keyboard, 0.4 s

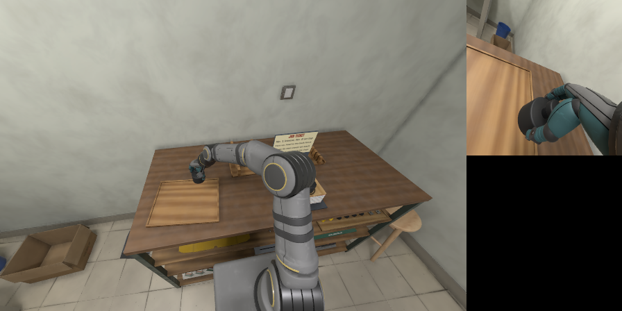R -166 565 486, 0 100 0, -82 0 58, 52, tips 12 7 105, 18 72 106, 3 72 106. Base. Camera 695, 0 67 74, 100 0 0

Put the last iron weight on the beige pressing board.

> d104 r10 w10 x15
